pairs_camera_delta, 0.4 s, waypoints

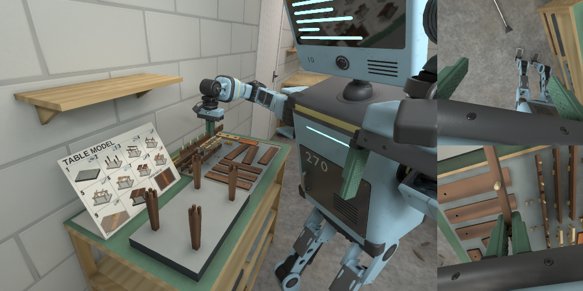R -38 -55 1049, -2 90 43, -88 -22 43, 7. L 198 83 255, -1 90 43, -40 -40 82, 110. Base. Camera 621, 1 -90 -43

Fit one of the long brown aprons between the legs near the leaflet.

R: position x=-49 y=+53 z=-147 rotation rx=-0.3 ry=-0.2 rz=-0.1 grip=-7 | L: position x=+0 y=+0 z=+0 rotation rx=+0.0 ry=+0.0 rz=+0.1 | base forward=+0 left=+0 turn_left=+0.0
